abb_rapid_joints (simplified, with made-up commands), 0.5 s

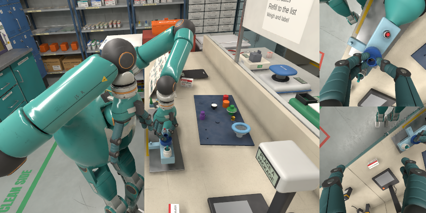R joints 104 70 -52 104 116 -115 -24, 384 -214 325, 0 0 -100, 0 100 0, 126, tips 0 -75 146, 12 74 147, -12 74 147. L joints 128 47 -106 118 -64 60 147, 341 41 129, -1 -2 -100, 46 89 -3, 12, tips 0 15 146, 12 -15 146, -12 -15 147. Torso joints 481. Base. Camera 671 -517 694, -45 71 -54, 86 51 -5
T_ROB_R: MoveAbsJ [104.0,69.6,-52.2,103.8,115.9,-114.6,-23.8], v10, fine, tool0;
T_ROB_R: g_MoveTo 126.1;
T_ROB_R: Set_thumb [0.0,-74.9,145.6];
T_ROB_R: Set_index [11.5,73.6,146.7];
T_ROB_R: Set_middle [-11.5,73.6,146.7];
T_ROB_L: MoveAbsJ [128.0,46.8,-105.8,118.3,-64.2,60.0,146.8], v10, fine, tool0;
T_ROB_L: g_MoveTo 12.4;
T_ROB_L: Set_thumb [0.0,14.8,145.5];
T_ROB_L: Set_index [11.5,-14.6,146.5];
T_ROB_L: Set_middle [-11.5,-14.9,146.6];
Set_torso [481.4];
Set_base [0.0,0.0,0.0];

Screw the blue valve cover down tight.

T_ROB_R: MoveAbsJ [103.8,69.6,-52.3,103.8,115.8,-114.5,-23.9], v10, fine, tool0;
T_ROB_L: MoveAbsJ [120.3,46.5,-96.9,116.4,-68.1,68.4,88.3], v80, fine, tool0;
T_ROB_L: g_MoveTo 0.0;
T_ROB_L: Set_thumb [0.0,6.3,141.6];
T_ROB_L: Set_index [11.5,-7.9,144.2];
T_ROB_L: Set_middle [-11.5,-9.3,143.9];
